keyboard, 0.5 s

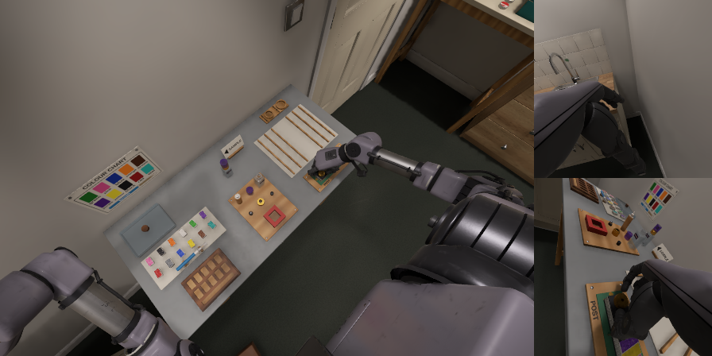R 210 854 353, 0 100 1, -100 0 -2, 18, tips 16 23 109, 23 69 110, 5 43 74, -11 40 66, -27 38 59. L -525 552 -87, -38 91 18, 61 10 79, 96, tips 15 12 123, 26 -105 124, 5 -106 125, -16 -106 122, -40 -102 103. Base. Camera 887, 0 93 36, 100 0 0

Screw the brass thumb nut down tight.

R> f3 e3 x8 thumb 0 6 0 index -1 -8 0
